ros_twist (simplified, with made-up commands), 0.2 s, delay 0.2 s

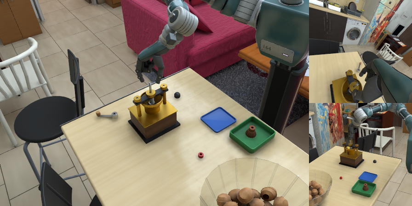R 568 -180 224, 19 14 -97, 60 -80 0, 24, tips 15 19 125, 15 74 125, 7 44 74, -10 40 66, -22 39 59. Camera 1013 424 796, -45 -59 -67, -76 65 -7

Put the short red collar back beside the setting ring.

twist: {linear: {x: -0.013, y: 0.210, z: -0.055}, angular: {x: 0.01, y: 0.00, z: 0.05}}
gripper: {position: 0.015}
thumb: {thumb_x: 0.003, thumb_y: 0.014, thumb_z: -0.002}
index: {index_x: 0.003, index_y: -0.013, index_z: -0.002}
middle: {middle_x: 0.000, middle_y: 0.000, middle_z: 0.000}
ring: {ring_x: 0.000, ring_y: 0.000, ring_z: 0.000}
little: {little_x: 0.000, little_y: 0.000, little_z: 0.000}
